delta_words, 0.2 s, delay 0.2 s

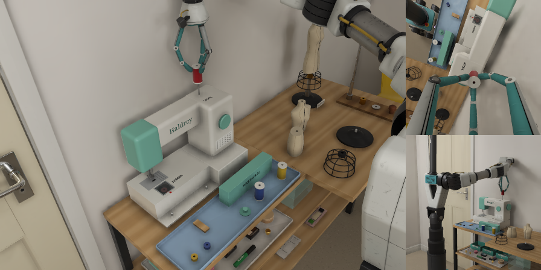R -47 486 1007, -1 100 1, -61 -2 79, 24, tips 0 -17 199, 17 10 199, -17 10 200. Base. Camera 1592, -4 59 80, 100 6 0

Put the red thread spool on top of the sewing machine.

R down 47 away 1 close 15t500509497i485494494m516492494 B500500500
